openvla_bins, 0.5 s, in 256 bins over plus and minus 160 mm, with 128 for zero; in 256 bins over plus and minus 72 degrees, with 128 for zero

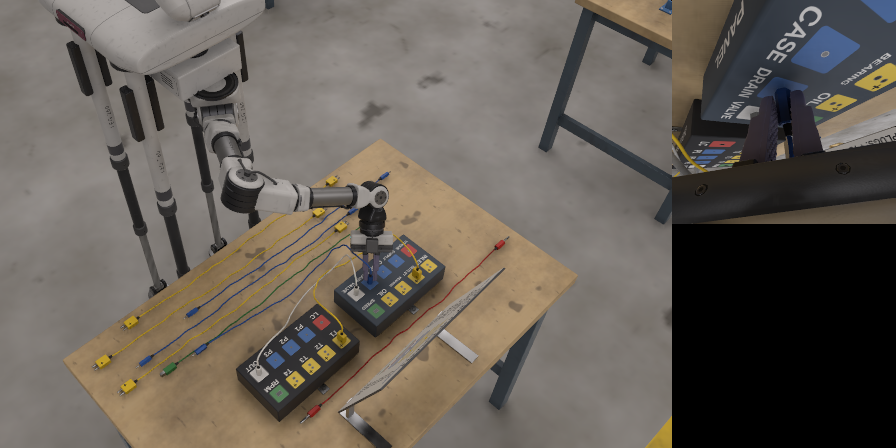R 92 139 1918, -2 96 27, 100 2 0, 13. Base. Camera 1649, 1 -64 -77

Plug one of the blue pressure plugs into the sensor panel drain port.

128 128 128 128 128 128 70 128 128 128
